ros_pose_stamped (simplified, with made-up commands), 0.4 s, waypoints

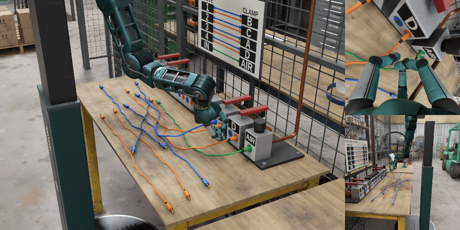R 380 -300 911, 52 -11 -85, 24 -93 26, 10, tips 0 -14 153, -10 -6 133, -12 7 153. Base. Camera -299 -1374 1605, 37 82 -44, 91 -42 -2
pose: {position: {x: 0.3801, y: -0.2997, z: 0.9108}, orientation: {x: 0.949, y: 0.153, z: 0.258, w: 0.097}}
gripper: {position: 0.0098}
thumb: {thumb_x: 0.0000, thumb_y: -0.0143, thumb_z: 0.1527}
index: {index_x: -0.0101, index_y: -0.0058, index_z: 0.1333}
middle: {middle_x: -0.0117, middle_y: 0.0068, middle_z: 0.1526}
base: {forward: 0.0000, left: 0.0000, turn_left: 0.000}

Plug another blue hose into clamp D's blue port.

pose: {position: {x: 0.3364, y: -0.3248, z: 0.9192}, orientation: {x: 0.958, y: -0.069, z: 0.232, w: 0.154}}
gripper: {position: 0.0091}
thumb: {thumb_x: 0.0000, thumb_y: -0.0144, thumb_z: 0.1527}
index: {index_x: -0.0091, index_y: -0.0050, index_z: 0.1342}
middle: {middle_x: -0.0116, middle_y: 0.0067, middle_z: 0.1526}
